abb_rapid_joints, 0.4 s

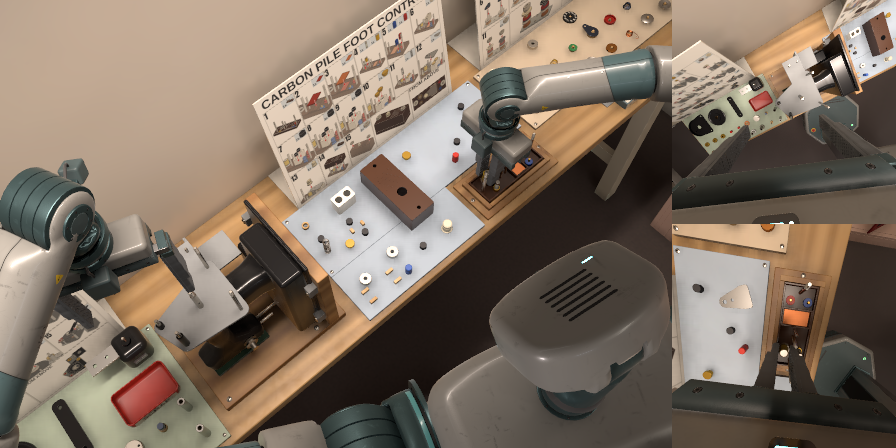R joints 83 40 -92 114 -98 86 -36, 542 -174 30, 0 0 -100, -94 -34 0, 19. L joints 163 73 -122 116 -55 115 -134, 361 451 400, 0 0 -100, 0 -100 0, 128. Torso joints 615. Base. Camera -54 238 1260, 44 -7 -90, -33 -94 -9
T_ROB_R: MoveAbsJ [83.1,39.9,-92.4,113.7,-97.7,85.9,-35.6], vmax, fine, tool0;
T_ROB_R: g_MoveTo 19.0;
T_ROB_L: MoveAbsJ [162.7,73.4,-122.2,116.5,-55.0,115.4,-134.5], vmax, fine, tool0;
T_ROB_L: g_MoveTo 128.0;
Set_torso [614.6];
Set_base [0.0,0.0,0.0];

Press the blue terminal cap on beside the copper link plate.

T_ROB_R: MoveAbsJ [84.0,39.9,-91.9,114.0,-96.6,86.6,-35.6], vmax, fine, tool0;
T_ROB_R: g_MoveTo 19.4;
Set_base [-0.1,0.0,0.0];
